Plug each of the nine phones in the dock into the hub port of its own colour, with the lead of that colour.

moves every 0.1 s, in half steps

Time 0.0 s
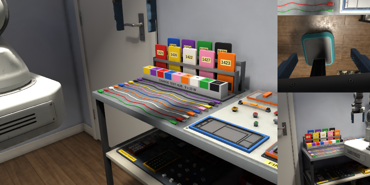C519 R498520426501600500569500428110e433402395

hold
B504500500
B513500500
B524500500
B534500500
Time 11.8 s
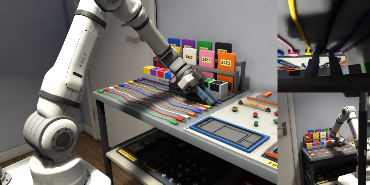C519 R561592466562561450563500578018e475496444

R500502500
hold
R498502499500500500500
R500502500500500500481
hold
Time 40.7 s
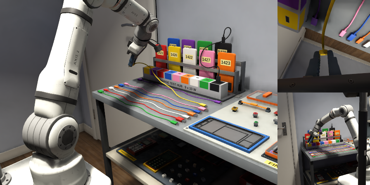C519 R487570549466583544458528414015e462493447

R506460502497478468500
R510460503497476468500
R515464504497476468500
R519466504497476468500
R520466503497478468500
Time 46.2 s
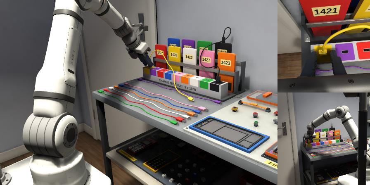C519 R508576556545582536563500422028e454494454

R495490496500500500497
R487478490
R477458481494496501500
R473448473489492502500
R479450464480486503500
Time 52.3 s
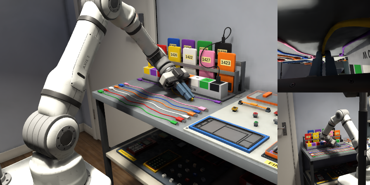C519 R544591479549558434580500559006e473502457

R493462510511500508500
R484446521519500514500
R478434533526500519500
R475432541529500524500
R471430543531500525500
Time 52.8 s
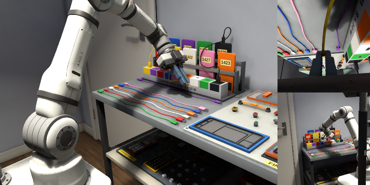C519 R540579485540574445580500560006e468495449

R471430543534498525500
R469430545534498525500
R473432547534500525500
R475438554531500525500
R479444559531500525500
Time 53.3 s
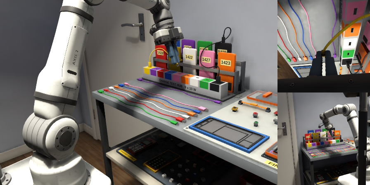C519 R532560499520594472579501561006e465491442

R479448564534500525500
R481448566534500525500
R480450567534500525500
R482452568533500527500
R483454567533498527500
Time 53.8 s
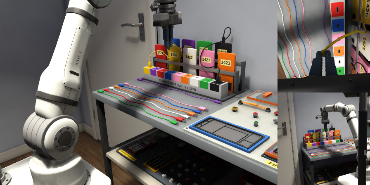C519 R527546516498600501579501561006e468493443

R489458569532498524500
R501472573532500524500
R517488575534500525500
R530502577534500525500
R534508578534500525500
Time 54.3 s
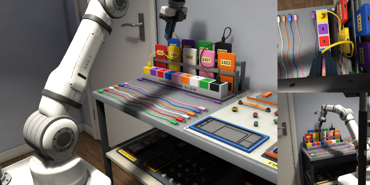C519 R529542532479594526578500562006e479501450

R538514573531500523500
R538518563527500520500
R531520545521500516500
R521520528513500510500
R513514512
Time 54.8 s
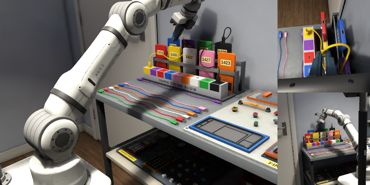C519 R537546547465583544578500563006e492514458

R505508504502500501500
hold
hold
hold
R499506502
R500512503
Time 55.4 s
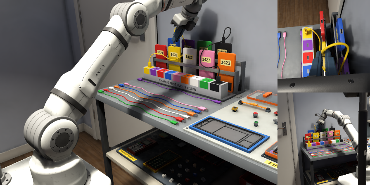C519 R538548547464582544578500563006e493515458

R500514503
R500512500
R498508499
R498508499
R500512500
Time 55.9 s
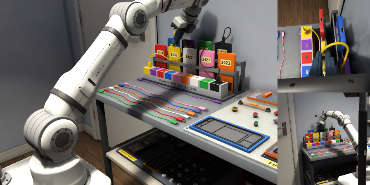C519 R538550547464582545578500563006e492515458

R500516500
R500522500
R499526502
R498528503
R498530503
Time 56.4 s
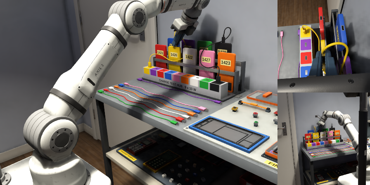C519 R538552547464581546578499563006e492514457

R498532503
R498530503
R499518502
R499506502
R499502502
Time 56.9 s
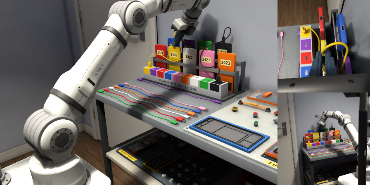C519 R538552547464581546578499563006e492514457

R500498500
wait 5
R500496500
hold
hold
R500496500500500500522
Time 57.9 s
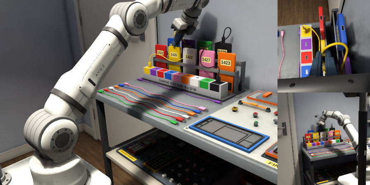C519 R538552547464582544578500563006e492515458

hold
hold
R500496500503500500500
hold
hold
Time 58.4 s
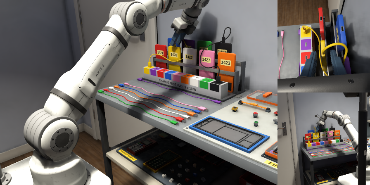C519 R538551547464582545578500563028e492515458

hold
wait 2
R505490494500500500495
R510478487498500499500
R516458475495500496500
R516446465490500493500
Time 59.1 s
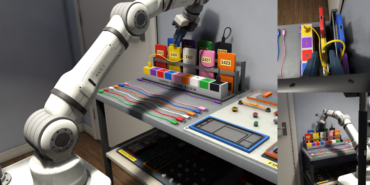C519 R540547545465583543578500563023e493515457

R499448452482500487500
R475462444477500481500
R447476438472500477500
R435490434469500475500
R440508430467500473500
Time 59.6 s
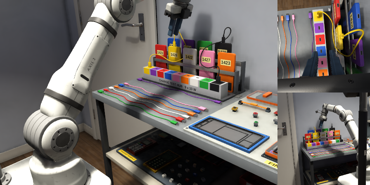C519 R532539531480595526578500563023e481502450

R459520427467498473500
R486536425466498475500
R507550423466500475500
R517558423469500475500
R521558421469500475500
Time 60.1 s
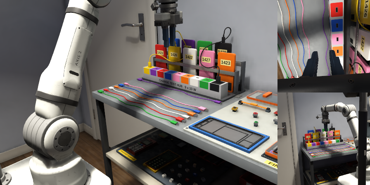C519 R529549512502600498578499563023e468492442

R521558421467498473500
R522558424467500473500
R520556423467500473500
R521556421467500473500
R522554417468498476500
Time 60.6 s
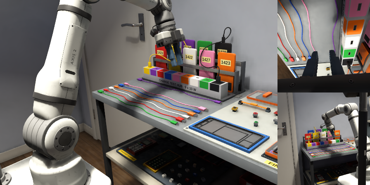C519 R534564492525592471577499563023e463489438

R523550415469498475500
R523548415467500473500
R522546417467500473500
R523548422469500475500
R521548431471500476500
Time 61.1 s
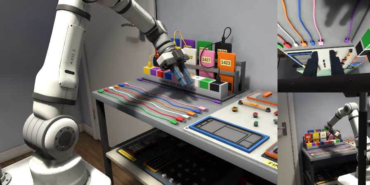C519 R540577471544573448577500564023e463489438

R517548458474500478500
R513542482478500483500
R510530497486500489500
R506516499492500494500
R500504500
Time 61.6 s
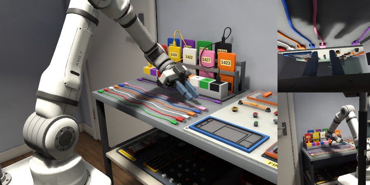C519 R544586465552557437577500564023e468494445

hold
hold
hold
R507504490
R516508479
R524514468
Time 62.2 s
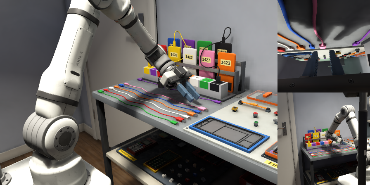C519 R544586464553557437577500564023e469494445

R526518465
R521522471
R513522482
R506516492
R504510495
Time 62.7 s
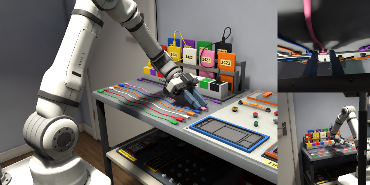C519 R550592457552557437577500564023e473495444

hold
hold
R500502500500502500477
hold
hold
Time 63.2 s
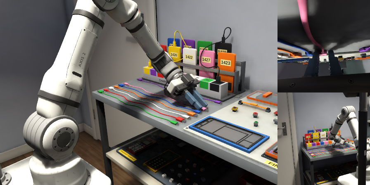C519 R550592457552557436577500563016e473495444

hold
hold
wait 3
R498494499502500501500
R500484500504502501500
R499466504511508498500
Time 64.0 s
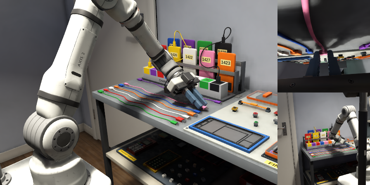C519 R550590457552558437578498563015e472495443

R497454510518514499500
R494446515526518499500
R494442518530522497500
R493442520531522495500
R493442520532524497500
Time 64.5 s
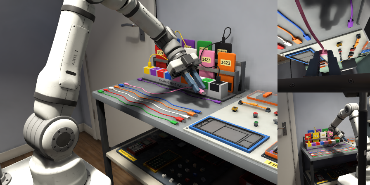C519 R549577461544570443586485548015e467490436

R493442520532524497500
R494444521532524497500
R493450527532522497500
R492456534532522497500
R491464543532524497500
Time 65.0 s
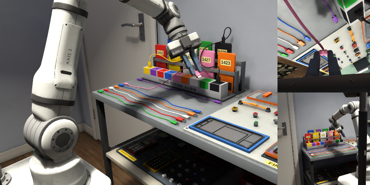C519 R546563468535584459593471521015e463487430

R489472549532524497500
R488476553532522497500
R488476553532522497500
R488476553532522497500
R488476553532524497500
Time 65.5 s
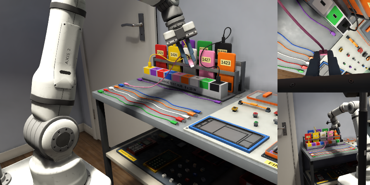C519 R543557482531592478594466492015e461486430

R487474555532524497500
R488476553532522497500
R488476553532522497500
R488478553532522497500
R488488553532524497500
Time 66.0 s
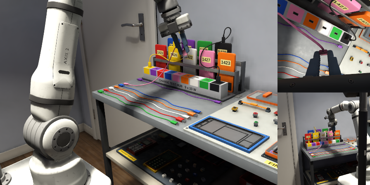C519 R540551496532595498588470464015e459485429

R488498553532524497500
R489512552532522497500
R489522552535522496500
R490530550535522496500
R490530550532522497500
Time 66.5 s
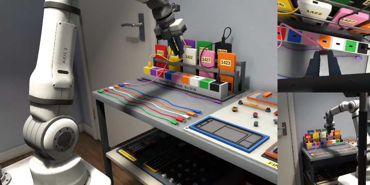C519 R538554508536592517579480442015e457485428

R491532548532522497500
R494536545532522497500
R498544536530520497500
R505550526525518496500
R508548516518514499500
